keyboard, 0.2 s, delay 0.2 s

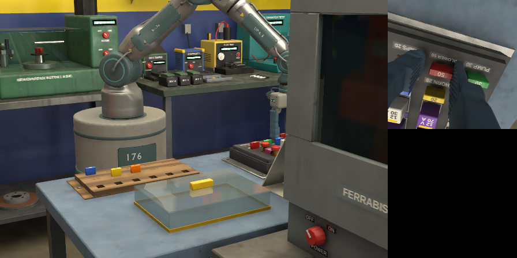R 308 441 1708, 0 100 0, 88 0 48, 38. Base. Camera 499, 0 24 97, 100 0 0

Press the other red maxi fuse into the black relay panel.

> r4 w1 x2
